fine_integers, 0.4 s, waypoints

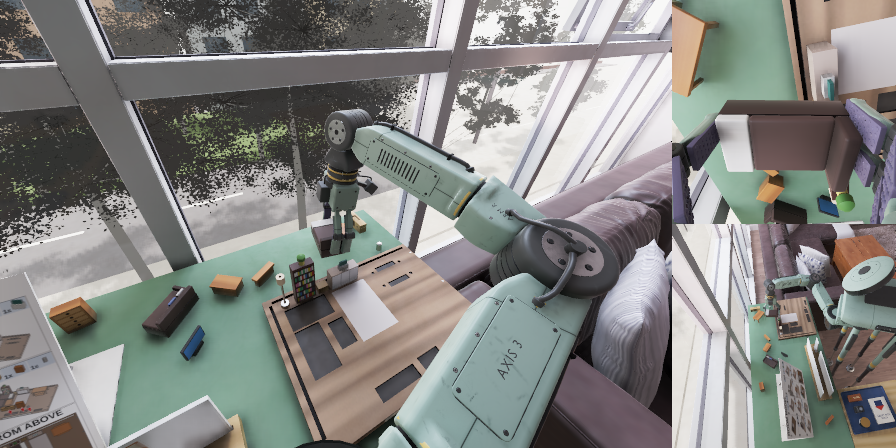R 715 -32 142, -2 13 -99, -97 -24 -1, 99. Base. Head -4 37. Camera 243 -6 531, 80 -6 -60, -7 -100 0
71521,-3169,14197,-24008,18760,1535,9936,0,0,0,-704,6483

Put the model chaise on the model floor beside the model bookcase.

63487,-8944,14043,-18724,23859,1251,8860,-14,-8,2,-703,6483
